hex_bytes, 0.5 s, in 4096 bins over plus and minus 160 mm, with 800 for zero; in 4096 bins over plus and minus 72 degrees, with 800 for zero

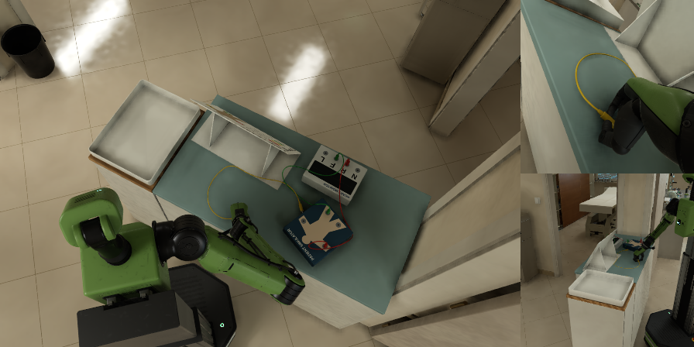R -30 1700 524, 5 100 -1, -13 1 99, 1, tips 18 34 106, 19 57 107, 6 43 68, -10 41 61. Base. Camera 2526, 3 92 39, 100 -3 0

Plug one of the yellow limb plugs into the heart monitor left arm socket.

72E7DB7588168AE73AFFF80080080080A7E87FD8018017DC8008117D3800800800
